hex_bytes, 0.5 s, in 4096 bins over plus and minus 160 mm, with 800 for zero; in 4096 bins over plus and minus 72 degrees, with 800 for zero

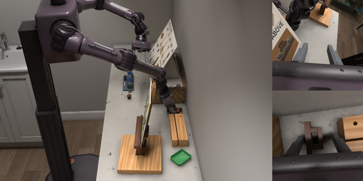R 181 1129 1496, 42 91 -3, -5 -1 -100, 75. L -3 885 1669, -3 58 -81, -95 -26 -15, 50. Base. Camera 1161, -2 55 84, 100 4 0

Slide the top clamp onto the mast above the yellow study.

7CB7FE86E8008008005158008008008008008008C4800800800
